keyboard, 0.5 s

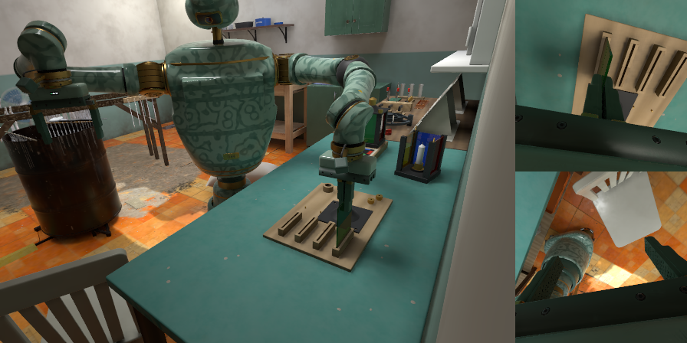R -465 184 687, 0 100 0, -98 0 -17, 110. L 182 353 576, 2 100 -2, -80 3 60, 2. Base. Camera 477, -2 41 91, 100 6 0

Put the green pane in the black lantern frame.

L> d18 r49 w21 q4 x2
